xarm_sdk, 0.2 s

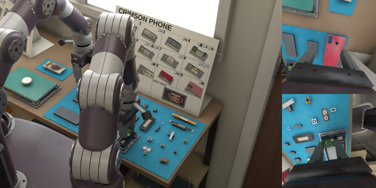R 387 -59 44, 0 1 -100, -100 2 0, 39. L 525 217 68, 0 0 -100, 100 -2 0, 78. Base. Camera -397 -586 1066, 63 38 -67, 52 -85 1
right.set_servo_cartesian([387.3, -59.0, 44.3, -179.7, 0.8, -91.1])
right.set_gripper_position(352)
left.set_servo_cartesian([525.4, 216.8, 67.6, 180.0, 0.1, 88.8])
left.set_gripper_position(707)
base.move(0.0, 0.0, 0.0)

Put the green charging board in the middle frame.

right.set_servo_cartesian([386.4, -59.4, 43.3, -179.5, 0.2, -90.9])
right.set_gripper_position(341)
left.set_servo_cartesian([525.3, 216.7, 67.7, 180.0, 0.1, 88.8])
